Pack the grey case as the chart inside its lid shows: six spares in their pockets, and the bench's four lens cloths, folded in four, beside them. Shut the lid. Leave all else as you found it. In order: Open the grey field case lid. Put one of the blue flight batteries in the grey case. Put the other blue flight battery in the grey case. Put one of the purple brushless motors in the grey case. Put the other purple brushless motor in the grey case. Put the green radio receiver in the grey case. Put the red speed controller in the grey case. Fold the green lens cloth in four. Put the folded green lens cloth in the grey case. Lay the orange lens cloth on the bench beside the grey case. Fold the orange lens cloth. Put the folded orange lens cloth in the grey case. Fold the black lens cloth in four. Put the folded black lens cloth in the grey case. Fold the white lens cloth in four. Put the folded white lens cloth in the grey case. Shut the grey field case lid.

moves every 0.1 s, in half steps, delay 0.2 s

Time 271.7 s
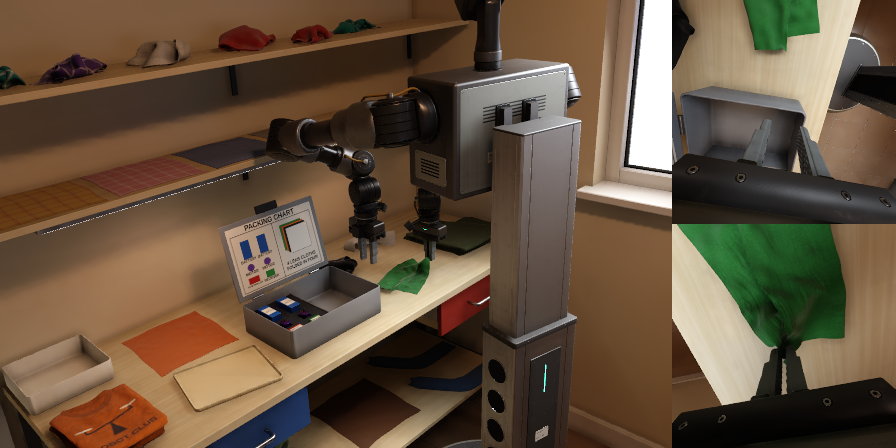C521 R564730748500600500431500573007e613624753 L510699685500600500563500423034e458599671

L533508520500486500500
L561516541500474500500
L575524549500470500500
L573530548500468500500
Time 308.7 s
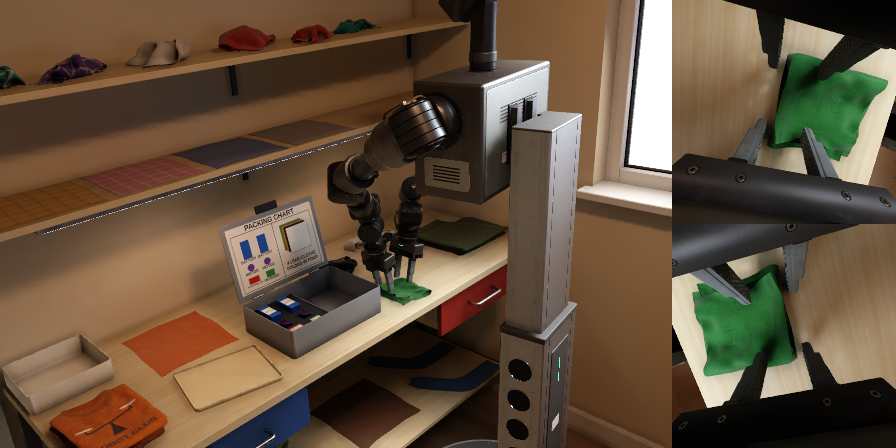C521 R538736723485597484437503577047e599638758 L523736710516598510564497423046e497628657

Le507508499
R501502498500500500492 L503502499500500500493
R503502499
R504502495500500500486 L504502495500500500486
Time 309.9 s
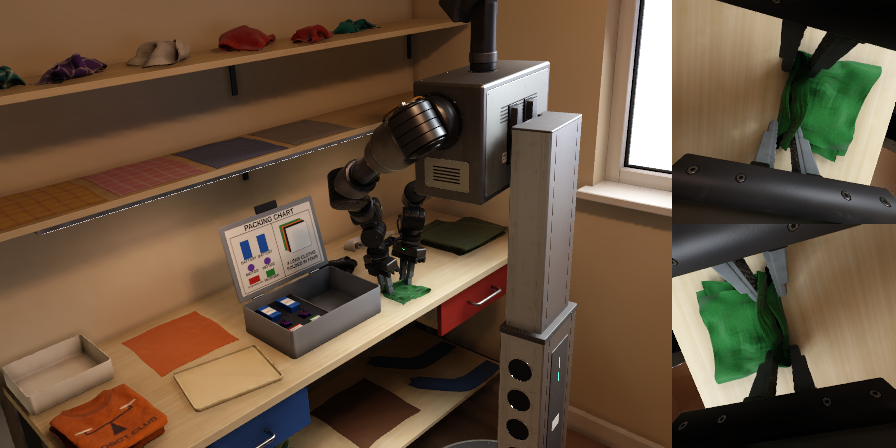C521 R540738721484597484436502577013e600640756 L525738708516598510564497423012e497631655

R507502494500500500494 L505504493500500500495
L503504493
R503502497
hold
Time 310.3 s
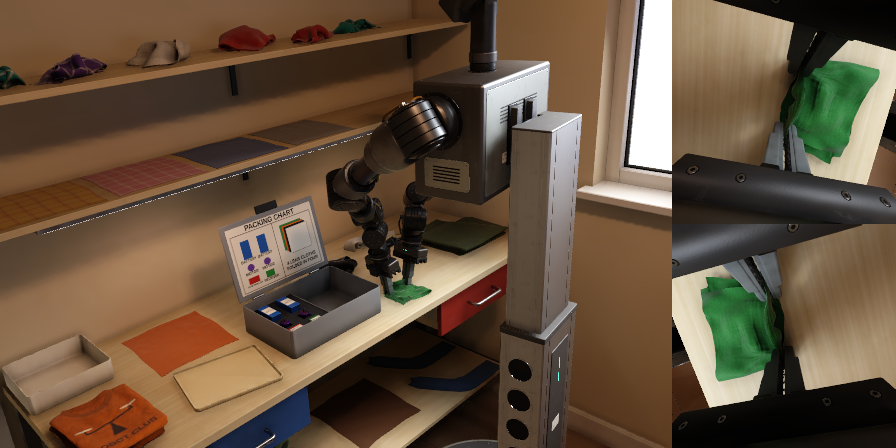C521 R541738719484597484436503577004e601640756 L526738707516598511564498423005e497631654

hold
hold
R507470494502500501500 L503472493501500503500
R511438489506500502500 L508440486503500503500
R512422483e511470526 L510420482
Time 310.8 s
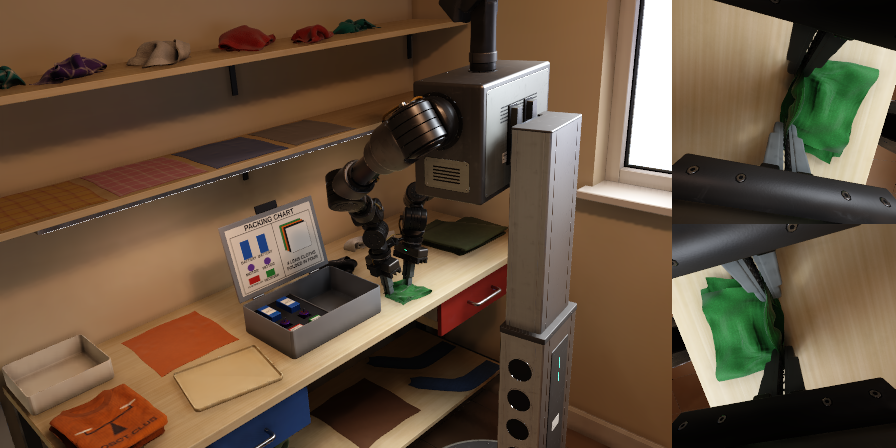C521 R541737719484597484436503577004e601641756 L526737707516598511564498423005e496631654

R514424478e501470522 L512422477
R513424475500500500500e495470522 L511422474
R511426474 L511426474
R504426476 L505428474e464458498
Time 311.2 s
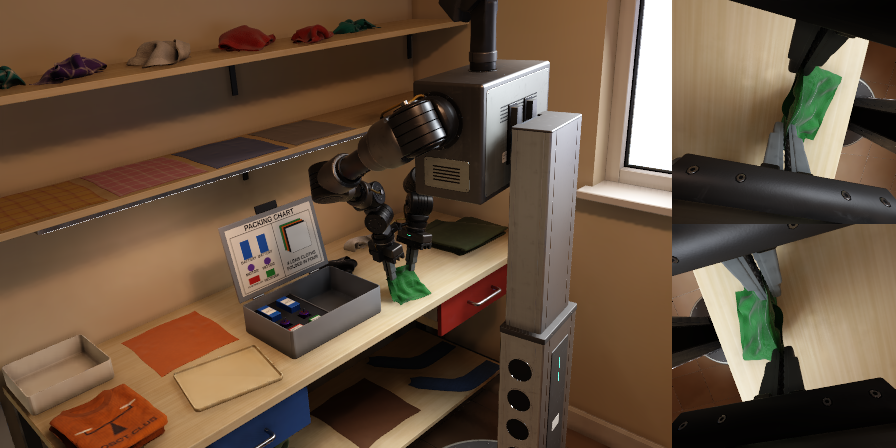C521 R544721715483597486437500577003e603635761 L528721703515598513564500423005e486625652

R497426477500498500500 L498426473500498500500
R488428473498496499500e450464509 L490426472
R483432473e436450512 L484432471498498499500
R487456484501498498500e450458509 L486456481
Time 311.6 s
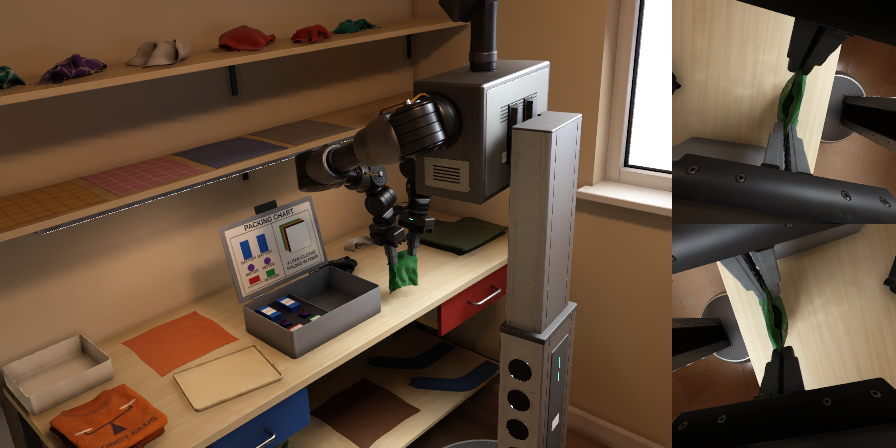C521 R544706710482597486436499577003e599630764 L529706697514598513564501423005e478616651

R496484494
hold
hold
R502500501
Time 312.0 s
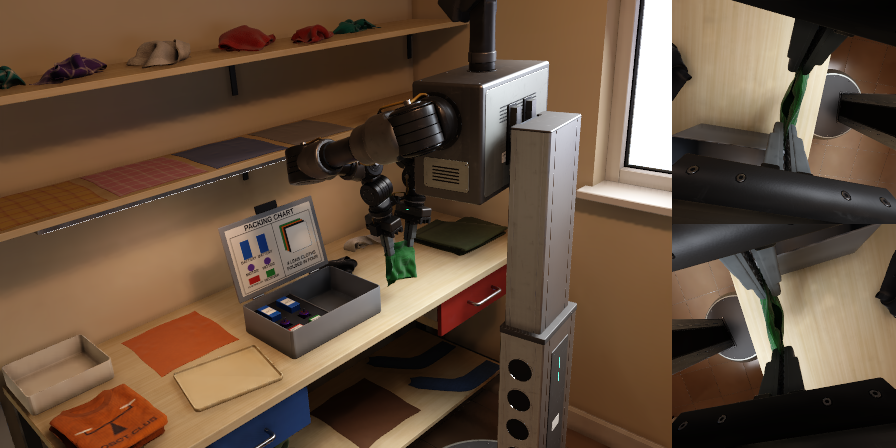C521 R542698707483597486435500576003e590623766 L527698694515598513565500424005e472611649

hold
hold
R497498497 L497500497
hold
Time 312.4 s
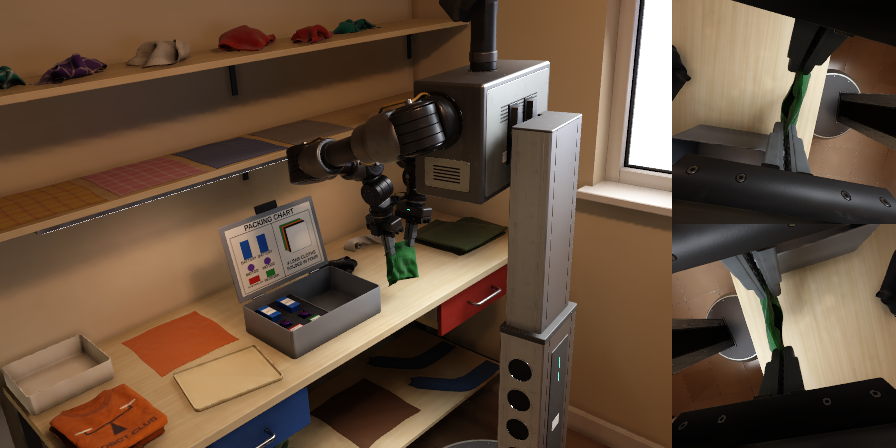C521 R542699707483597485435500576003e590623766 L527698694515598512565500424005e473611649

hold
hold
hold
hold
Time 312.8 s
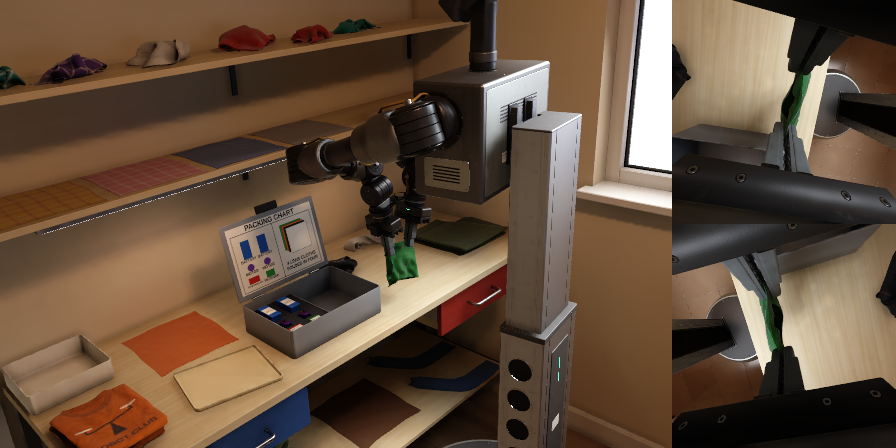C521 R542698707483597485435500576003e589623766 L527698694515598512565500424005e472611649

R485478489e466472503 L485478489500498500500
R469458480500498500500e434442502 L469458480
R459452474e423434498 L457454473500498500500
R455462472501498498500e425442488 L454462470500498500500
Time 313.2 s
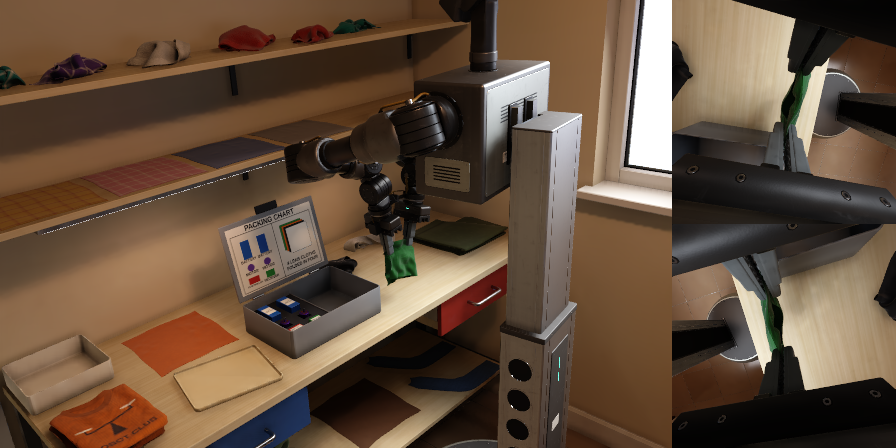C521 R540695706483597485435500576003e587621766 L525696693515598512565500424005e471610648

R453478471501498498500e431456479 L455476468500498500500
R453490471500498500500e443474476 L455490468500498500500
R452496471e450490470 L452498469
R448498469500498500500 L448498469
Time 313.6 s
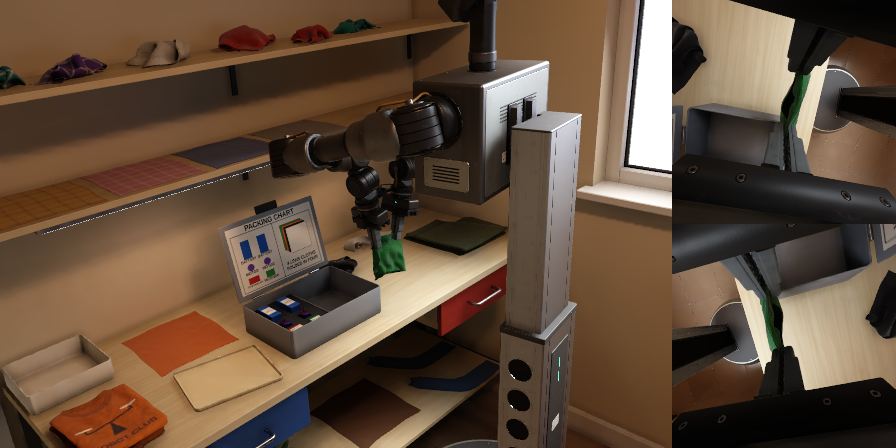C521 R531689700484598485434500575003e571609763 L516689686514598513566500425005e463604641

R445498466 L445498466500498500500
R445498466500498500500 L444500463
R446498464 L445500461
R447498462500498500500 L447500462499498502500
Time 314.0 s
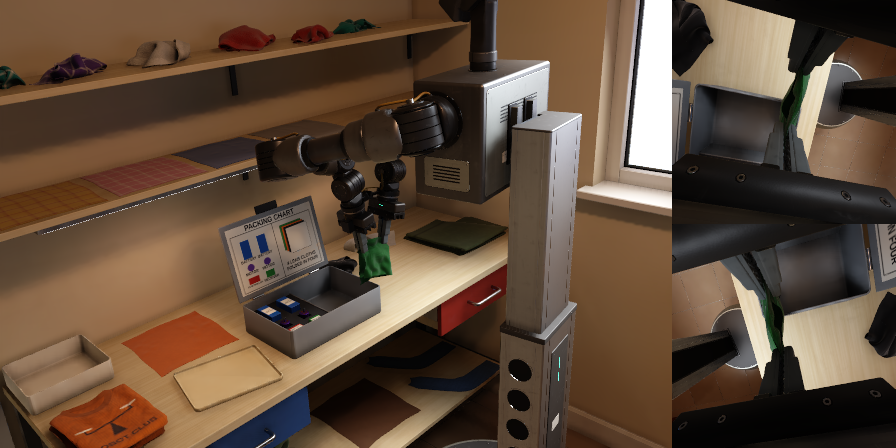C521 R520689693484598485433500574003e561607756 L505689680514598513567500426005e456602630

R448500463 L448500463
R451502462 L452502460
R453510456 L454510454
R459520454 L459522454e484500445
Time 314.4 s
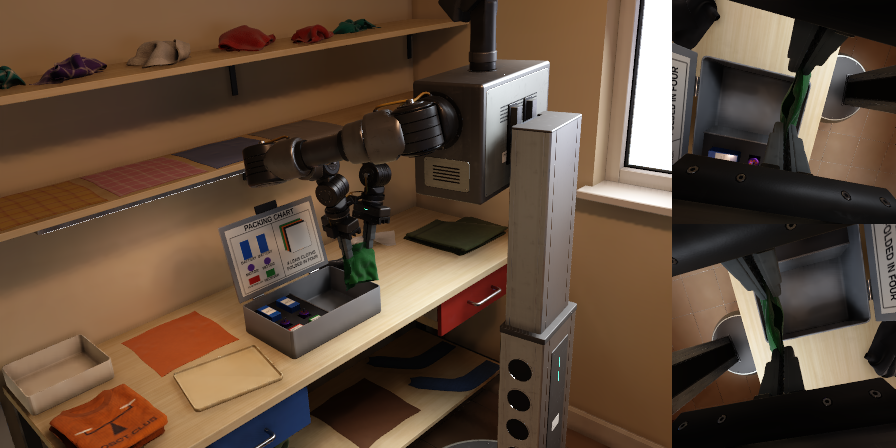C521 R508689685484598485432500573003e552607747 L494689672514598513568500427005e450601618

R475532467 L473534467
R488542486 L488542486
R498554499 L499554497
R503564503499500502500 L501562503
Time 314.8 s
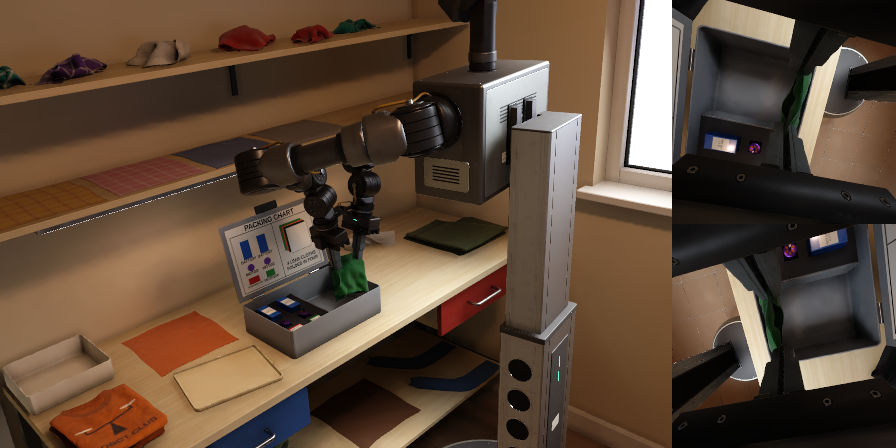C521 R501694677484598485432500573003e545610737 L486694663514598513568500427005e447601608

R503568503 L501568503
R499566502 L497566501
R490560509502500501500 L491560507502498501500
R483552519505500504500 L481552518503498503500
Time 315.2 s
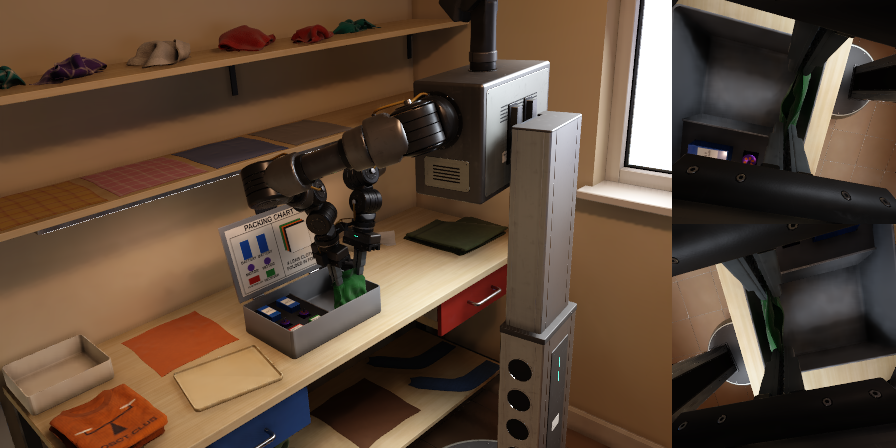C521 R501707678484597485432500573003e548618734 L487707664514598513568500427005e450610607

R475546528504500506500 L475546528505500504500
R470544535505500504500 L470544535505500504500
R468542539505500504500 L467544536505500504500e515516526
R467542536505500504500 L465542535504500506500
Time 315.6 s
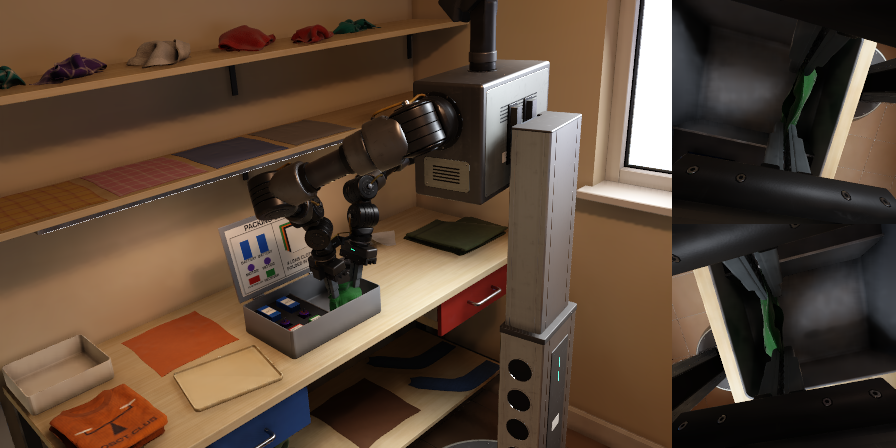C521 R497718682482597487432497573003e549624731 L482718668512598515568503427005e453617609

R468542534503500503500 L468540534505500504500
R468544534503500503500 L469544532505500504500
R471546533503500503500 L471546533
R474542530503500503500 L472542529
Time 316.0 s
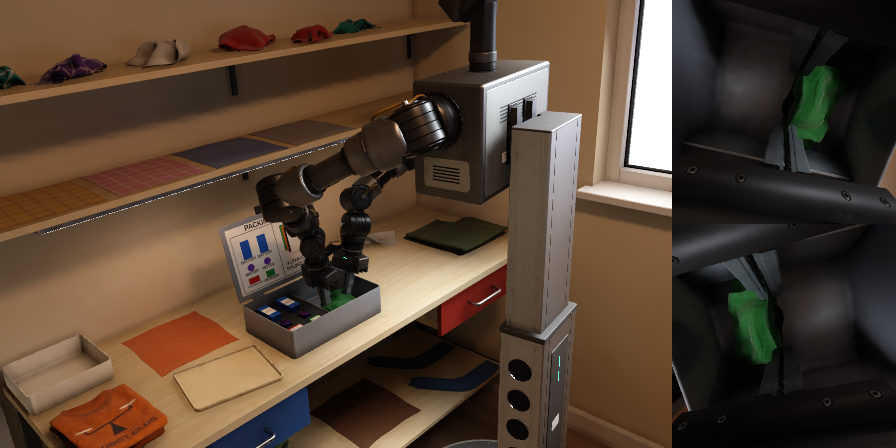C521 R490727689479597489432494573003e548627727 L475727676510598518568507427005e457621615

R482526521 L483526519501500503500
hold
L500500500
hold
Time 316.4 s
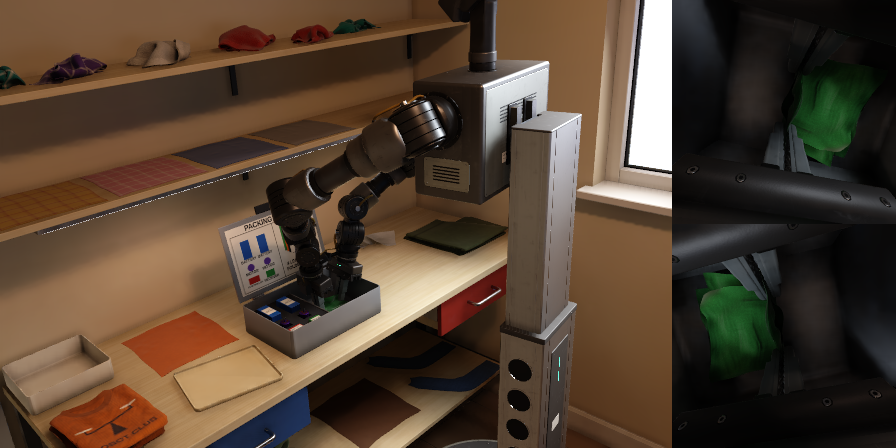C521 R485734694478597490432492573004e547630720 L471734681508598519568508427005e462626621

hold
hold
hold
R501502503
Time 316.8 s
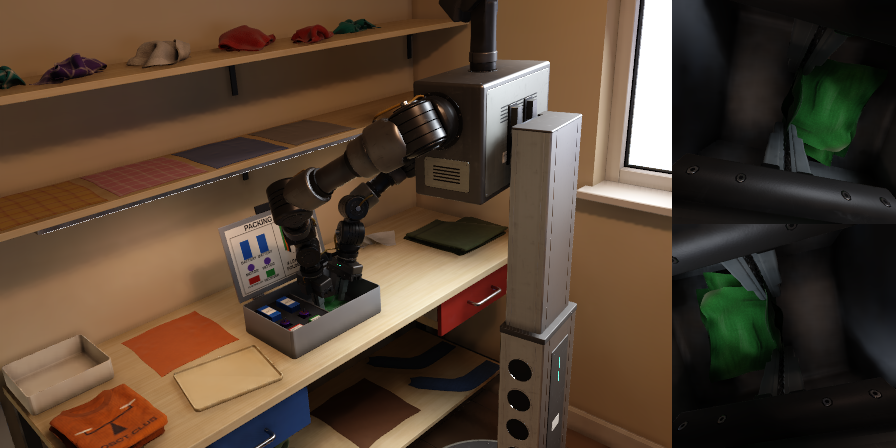C521 R485734694478597491432491573003e547630720 L471734680508598519568509427005e462626620

R503502503
L500500500
hold
hold
